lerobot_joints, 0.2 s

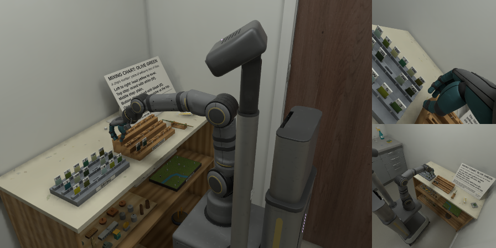R joints 18 -4 21 106 2 33 -2, 516 39 925, 13 -1 -99, 99 6 13, 15, tips 12 25 104, 18 53 105, 3 54 106. Torso joints 348. Base. Camera -280 794 1535, 47 -75 -46, -86 -51 -3
{"j1.pos": 18.1, "j2.pos": -3.9, "j3.pos": 20.7, "j4.pos": 106.4, "j5.pos": 1.7, "j6.pos": 32.8, "j7.pos": -1.9, "grip.pos": 19, "thumb_x.pos": 12.5, "thumb_y.pos": 25.4, "thumb_z.pos": 103.9, "index_x.pos": 17.7, "index_y.pos": 53.0, "index_z.pos": 104.9, "middle_x.pos": 3.4, "middle_y.pos": 53.8, "middle_z.pos": 105.6, "t1.pos": 348.4, "forward.pos": 0.0, "left.pos": 0.0, "turn_left.pos": 0.0}

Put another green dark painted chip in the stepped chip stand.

{"j1.pos": 13.0, "j2.pos": 2.3, "j3.pos": 28.3, "j4.pos": 101.8, "j5.pos": -18.5, "j6.pos": 33.9, "j7.pos": 24.0, "grip.pos": 19, "thumb_x.pos": 13.0, "thumb_y.pos": 25.1, "thumb_z.pos": 103.9, "index_x.pos": 17.7, "index_y.pos": 52.7, "index_z.pos": 104.9, "middle_x.pos": 3.5, "middle_y.pos": 53.7, "middle_z.pos": 105.7, "t1.pos": 348.4, "forward.pos": 0.0, "left.pos": 0.0, "turn_left.pos": 0.0}
